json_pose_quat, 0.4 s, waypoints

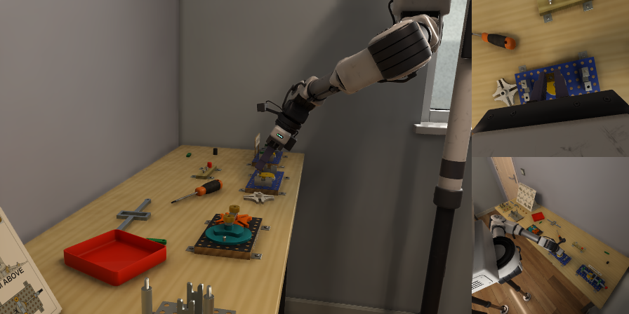R 586 157 56, 47 15 -87, 29 -96 -1, 16. Base. Camera 108 1233 350, 45 -87 -23, -89 -46 3
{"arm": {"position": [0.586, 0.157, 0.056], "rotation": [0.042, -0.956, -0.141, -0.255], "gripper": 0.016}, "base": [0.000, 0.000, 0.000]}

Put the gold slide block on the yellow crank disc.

{"arm": {"position": [0.586, 0.157, 0.046], "gripper": 0.000}}
